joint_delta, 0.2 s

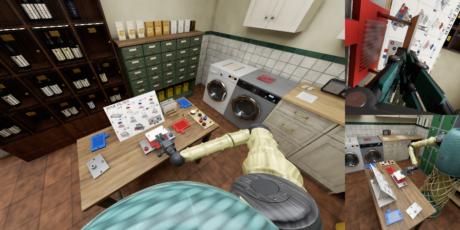R joints 46 56 86 132 -39 69 8, 613 -130 117, 96 20 -20, 19 4 98, 3. Torso joints 826. Base. Camera 125 -32 817, 66 -27 -70, -38 -92 0

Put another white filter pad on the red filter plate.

R487493500480508489504497 B500500500
